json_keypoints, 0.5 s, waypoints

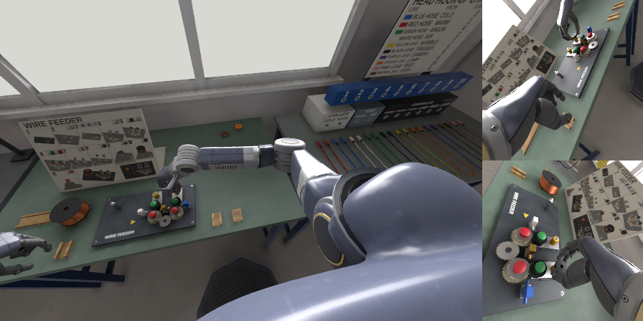R 495 73 64, 0 0 -100, 66 75 0, 24, tips 25 30 123, 24 67 125, 6 71 125, -10 43 56, -22 42 51. L 400 438 131, 1 -1 -100, -62 78 -1, 17, tips 15 -24 125, 16 -69 126, 7 -43 74, -10 -41 66, -22 -39 59. Base. Head -26 52. Camera 101 -31 637, 56 -27 -78, -44 -90 0
{"right": {"points": [495.5, 72.7, 184.1, 480.8, 56.6, 64.1, 509.8, 89.2, 64.1], "thumb": [25.1, 30.2, 122.9], "index": [24.3, 66.7, 124.6], "middle": [6.1, 70.8, 125.2], "ring": [-10.2, 42.9, 55.7], "little": [-21.9, 41.8, 50.7]}, "left": {"points": [399.0, 440.1, 251.1, 388.4, 452.9, 130.8, 411.3, 424.1, 131.4], "thumb": [14.7, -24.4, 124.5], "index": [15.6, -69.2, 125.7], "middle": [6.5, -43.3, 74.5], "ring": [-10.2, -40.6, 65.5], "little": [-21.7, -39.0, 59.3]}, "base": [0.0, 0.0, 0.000], "head": [-0.452, 0.900]}

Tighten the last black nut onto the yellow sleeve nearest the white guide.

{"right": {"points": [496.0, 72.7, 184.4, 475.2, 49.5, 64.4, 516.3, 96.1, 64.4], "thumb": [15.3, 18.4, 124.3], "index": [23.3, 76.0, 125.1], "middle": [6.1, 75.7, 125.2], "ring": [-10.0, 41.2, 62.6], "little": [-20.7, 39.0, 58.7]}, "left": {"points": [398.8, 440.4, 250.9, 388.6, 452.9, 130.6, 411.1, 424.5, 131.2], "thumb": [14.8, -24.6, 124.5], "index": [15.5, -69.0, 125.6], "middle": [6.5, -43.3, 74.7], "ring": [-10.3, -40.6, 65.7], "little": [-21.5, -39.0, 59.3]}, "base": [-0.1, 0.1, 0.001], "head": [-0.450, 0.900]}
